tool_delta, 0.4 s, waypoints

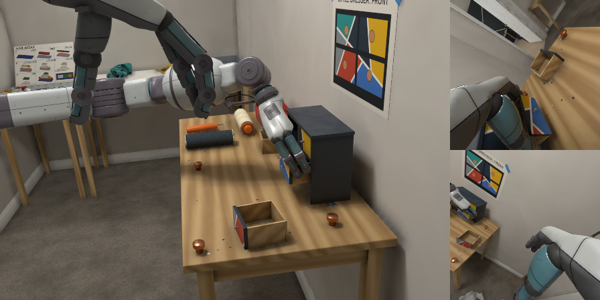R -110 122 458, 0 100 0, 99 0 10, 119, tips 21 -14 152, 30 130 154, 6 130 155. L 148 432 953, 42 91 6, -12 -1 99, 99, tips 23 2 154, 31 -118 155, 7 -118 155. Base. Camera 536, -3 38 93, 100 7 0

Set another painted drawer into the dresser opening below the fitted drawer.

R500500500t500500500 L549505477499498498517t498509499i499492500m499491500
